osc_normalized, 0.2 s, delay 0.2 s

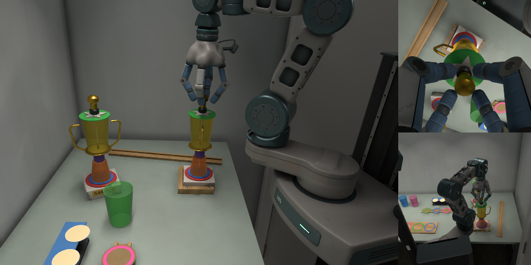R 310 -268 299, 0 0 -100, 51 86 0, 39, tips 0 -29 157, 29 0 157, 0 29 157, -29 0 158. Base. Camera 578 499 553, -29 -86 -41, -95 30 5

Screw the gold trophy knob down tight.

[0.000, 0.000, 0.000, 0.000, 0.000, 0.000, 0.64, 0.000, 0.036, 0.000, -0.035, 0.000, 0.000, 0.000, -0.035, 0.000, 0.040, 0.000, 0.000, 0.000, 0.000, 0.000]
